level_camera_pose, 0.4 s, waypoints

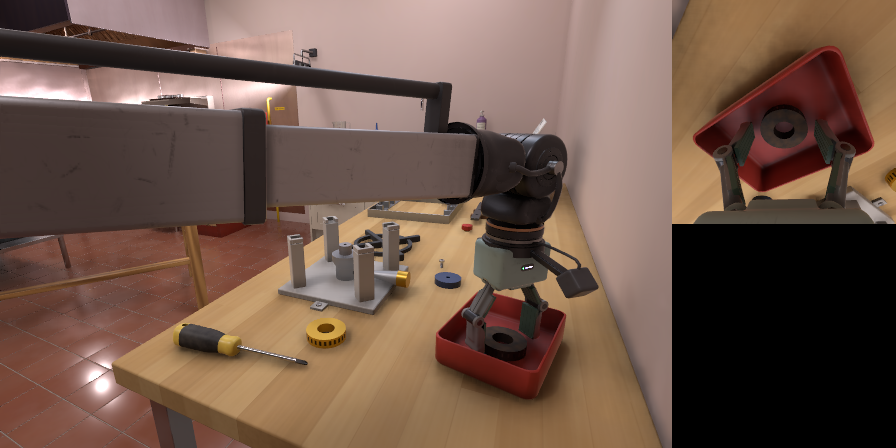R 209 291 424, 0 100 0, -95 0 -32, 76. Base. Camera 311, -1 28 96, 100 4 0
R552573356500600500405500468076 B500500500

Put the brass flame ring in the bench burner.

R547560357500600500403500475076
